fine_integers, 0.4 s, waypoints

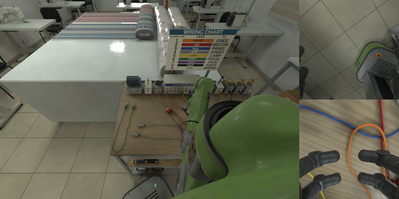R 344 -504 51, -1 0 -100, 13 99 0, 23, tips 18 -19 131, 18 20 131, -18 20 131, -18 -20 131. L 300 500 25, 0 0 -100, 38 -93 0, 126, tips 18 74 147, 18 -74 147, -18 -74 147, -18 74 147. Base. Head -30 50. Camera 100 -37 711, 56 -32 -76, -50 -87 0
34423,-50390,5053,-2001,-31294,12,2325,1812,-1932,13103,1842,1993,13061,-1842,1964,13062,-1842,-1982,13061,29973,49997,2525,-30812,-6055,66,12610,1842,7400,14657,1842,-7408,14654,-1842,-7408,14654,-1842,7408,14653,0,0,0,-5239,8679

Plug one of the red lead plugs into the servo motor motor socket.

34378,-50377,5081,-2002,-31301,-6,2344,1813,-1925,13102,1842,1970,13050,-1842,1941,13050,-1842,-1958,13050,29928,50013,2530,-30809,-6054,55,12610,1842,7400,14657,1842,-7408,14653,-1842,-7408,14653,-1842,7408,14654,4268,7736,6,-5234,8679
